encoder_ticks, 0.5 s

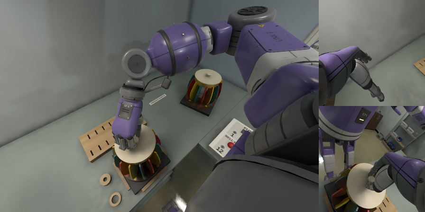R joints 112 58 -104 127 119 -60 -64, 290 -103 200, -1 1 -100, -52 86 2, 18, tips 15 30 125, 21 63 126, 3 62 126, -12 56 122. L joints 100 65 -45 119 76 -100 45, 448 271 412, 0 0 -100, -100 0 0, 96, tips 15 12 123, 21 -106 124, 4 -106 125, -13 -107 122. Torso joints 489. Base. Head -41 49. Camera 114 -51 557, 49 -42 -76, -65 -76 0
3319,2708,869,3493,3403,1369,1320,18,15,30,125,21,63,126,3,62,126,-12,56,122,3184,2790,1536,3398,2910,908,2560,96,15,12,123,21,-106,124,4,-106,125,-13,-107,122,489,0,0,2048,1585,2610

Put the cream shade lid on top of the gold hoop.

3413,2716,910,3501,3501,1308,1351,47,15,13,125,21,80,126,4,80,126,-12,78,122,3187,2789,1538,3398,2911,905,2560,96,15,12,123,21,-106,124,4,-106,125,-13,-107,122,488,0,0,2048,1585,2610
